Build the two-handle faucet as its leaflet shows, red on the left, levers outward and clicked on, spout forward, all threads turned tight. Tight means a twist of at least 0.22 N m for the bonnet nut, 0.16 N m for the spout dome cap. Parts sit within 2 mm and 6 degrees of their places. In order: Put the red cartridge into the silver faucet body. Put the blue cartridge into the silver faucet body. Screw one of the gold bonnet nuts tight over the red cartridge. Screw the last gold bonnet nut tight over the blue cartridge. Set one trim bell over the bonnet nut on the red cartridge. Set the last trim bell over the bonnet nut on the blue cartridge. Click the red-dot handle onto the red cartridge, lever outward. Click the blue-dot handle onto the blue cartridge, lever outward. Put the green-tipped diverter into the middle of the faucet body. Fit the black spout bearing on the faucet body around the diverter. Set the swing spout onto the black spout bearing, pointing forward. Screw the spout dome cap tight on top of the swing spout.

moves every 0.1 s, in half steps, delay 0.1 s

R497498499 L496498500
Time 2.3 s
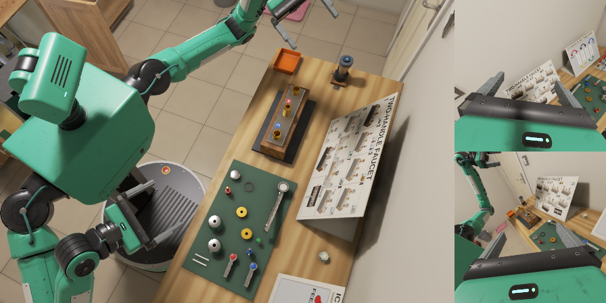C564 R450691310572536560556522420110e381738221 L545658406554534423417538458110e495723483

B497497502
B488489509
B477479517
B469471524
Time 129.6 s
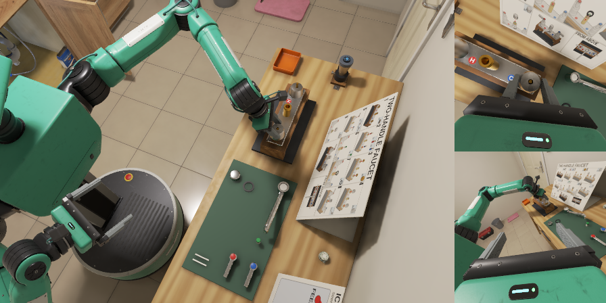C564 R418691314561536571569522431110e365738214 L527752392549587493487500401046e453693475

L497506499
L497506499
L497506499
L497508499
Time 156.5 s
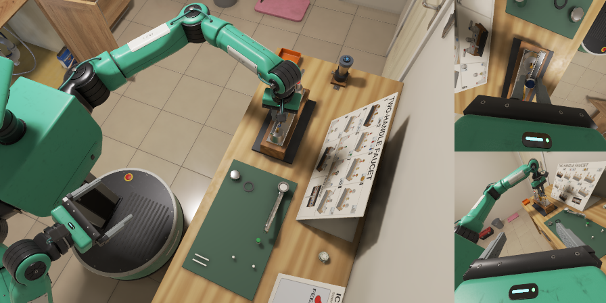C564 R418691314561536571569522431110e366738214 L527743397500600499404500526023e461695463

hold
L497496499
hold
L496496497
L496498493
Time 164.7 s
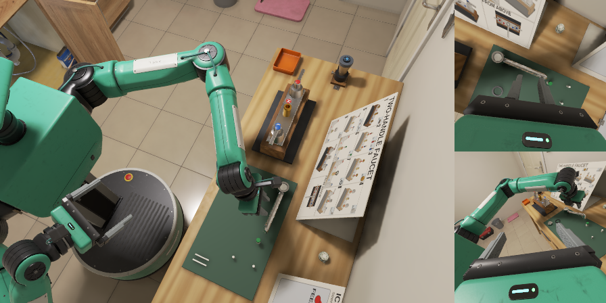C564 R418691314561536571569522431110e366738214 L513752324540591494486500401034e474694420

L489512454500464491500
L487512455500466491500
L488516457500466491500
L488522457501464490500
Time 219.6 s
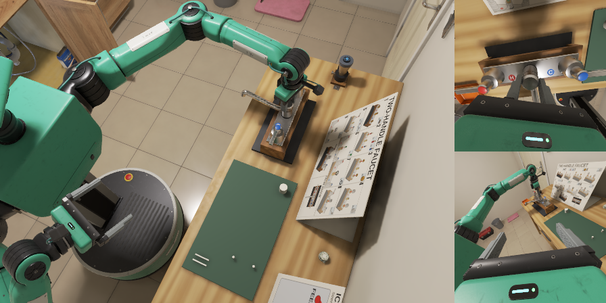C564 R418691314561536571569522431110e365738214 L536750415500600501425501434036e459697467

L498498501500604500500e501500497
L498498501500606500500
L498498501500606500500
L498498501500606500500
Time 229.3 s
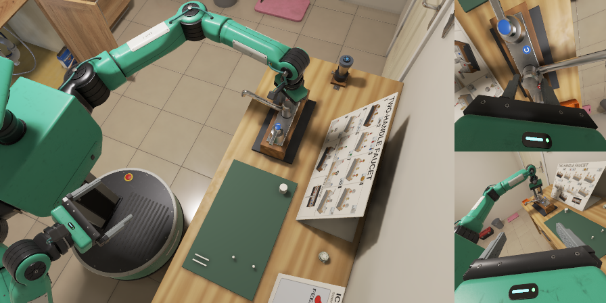C564 R418691314561536571569522431110e366738214 L536751416500600500435500576047e459697467

L497496499500400500500
L497496499500402500500
L497496499500402500500e505492493
L497498499500398500500
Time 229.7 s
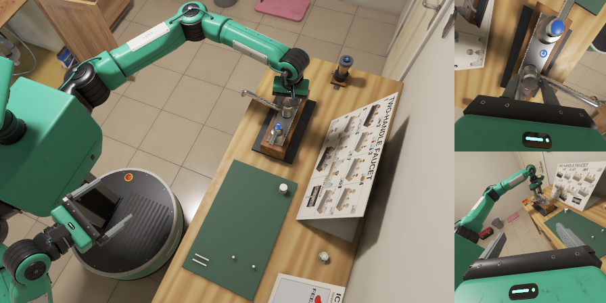C564 R418691314561536571569522431110e366738214 L536751416500600500400500510047e459698467

L497496499500400500500
L497498499500400500500
L497498499500400500500
L497498499500400500500
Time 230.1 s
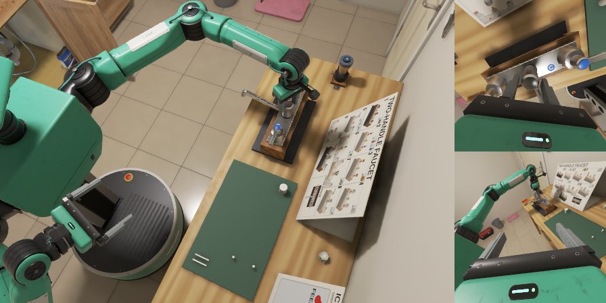C564 R418691314561536571569522431110e366738214 L536751416500600500422500437047e459697467

L498498501500400500500e505492493
L497498499500398500500
L497496499500400500500
L497496499500400500500
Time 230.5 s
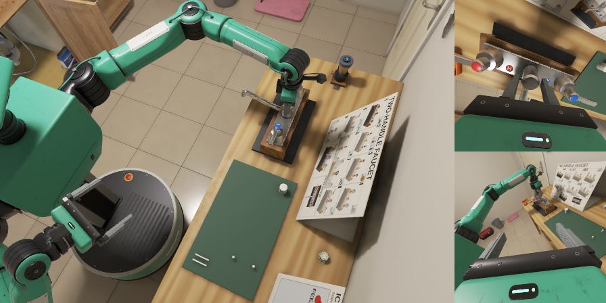C564 R418691314561536571569522431110e366738214 L536751415500600500488500401047e459696467

L497496499500410500500
L497498499500448500500
L497498499500484500500
L497498499500498500500
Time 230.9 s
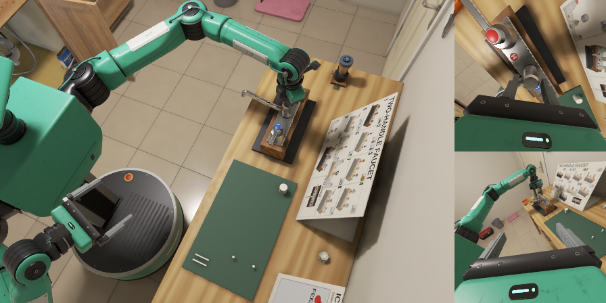C564 R418691314561536571569522431110e366738214 L536751416500600500538500408047e459696467

L497496499500500500460
L497496499500500500460
L497496499500500500464
hold
L497496499500510500500
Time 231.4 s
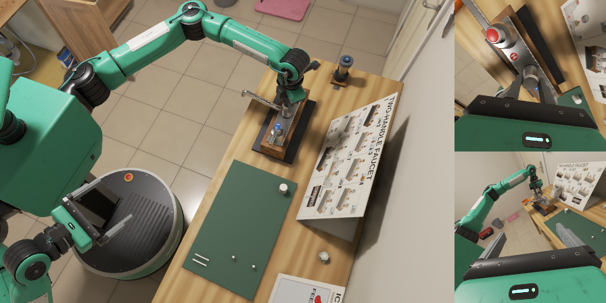C564 R418691314561536571569522431110e366738214 L536751415500600500539500408036e459696467

L497498499500544500500
L498498501500578500500
L498498501500594500500e503496494
L498498501499596498500
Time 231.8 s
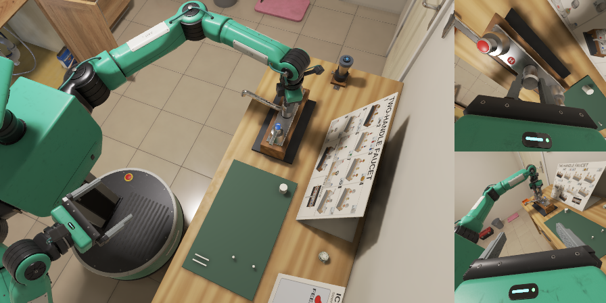C564 R418691314561536571569522431110e366738214 L536751415499600500508500400036e459697467

L498498501499596498500
L497498499499594498500
L497498499499594498500
L497498499499596498500
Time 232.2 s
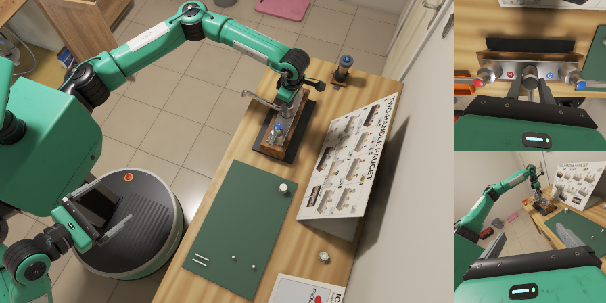C564 R418691314561536571569522431110e366738214 L536751415500600500440500420036e459697467

L497498499499594498500
L498498501501596497500e503494496
L498498501501594497500
L497498499501594497500
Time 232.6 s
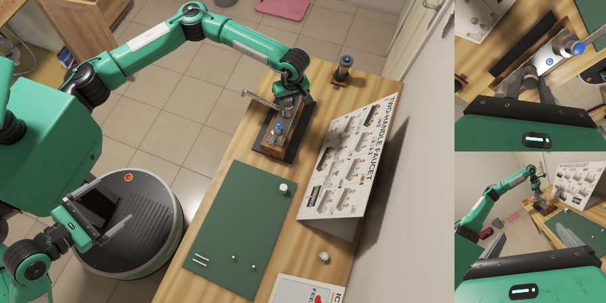C564 R418691314561536571569522431110e366738214 L536751415500600500402500482036e459697467

L497498499501596497500
L497498499499596498500
L497498499499594498500
L497498499499590498500
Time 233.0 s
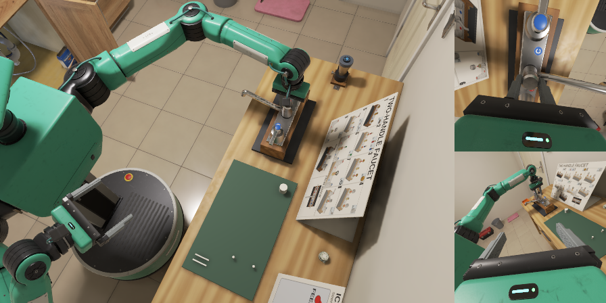C564 R418691314561536571569522431110e366738214 L536751415499600500414500551036e459698467

L497498499499568498500
L497496499499548498500
L497496499499540498500
L497498499499538498500e503496496
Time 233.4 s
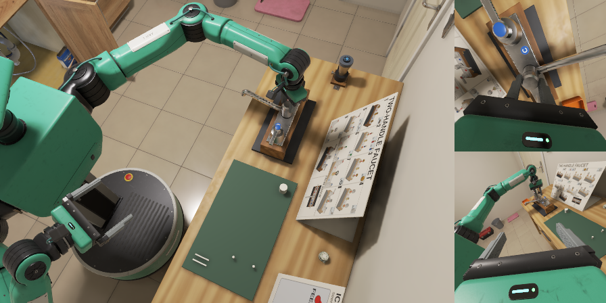C564 R418691314561536571569522431110e366738214 L536751415499600500452499588036e459698467

L497498499499536498500
L497496499499534498500
L498496501499522498500
hold
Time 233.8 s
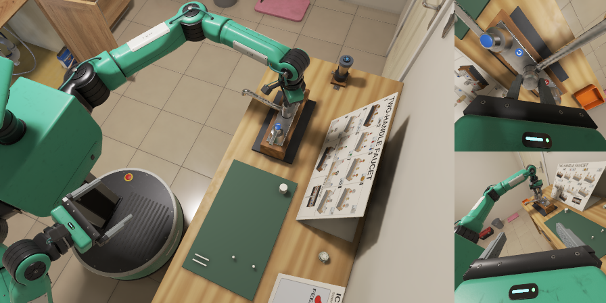C564 R418691314561536571569522431110e366738214 L536751415500600500476500597036e459698467

L497496499500504500500
hold
L497496499500504500516
hold
hold
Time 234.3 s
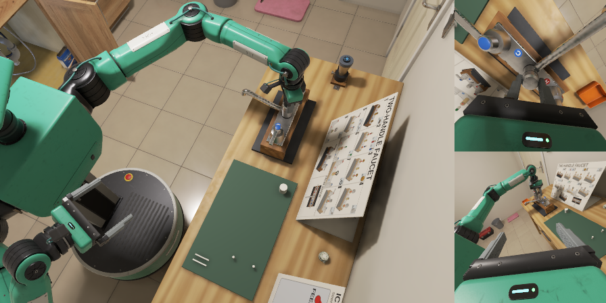C564 R418691314561536571569522431110e366738214 L536751415500600500479500598037e459698467

hold
L497494499
L497480499
L496464500500498500500
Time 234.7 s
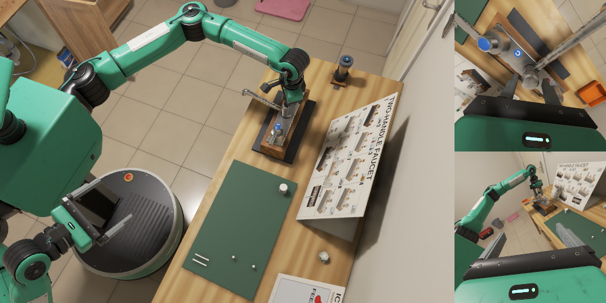C564 R418691314561536571569522431110e366738214 L536751415500600500480500598052e459698467

L488446499499492503500
L481438499498484505500
L476446497497476511500
L471462497496470514500
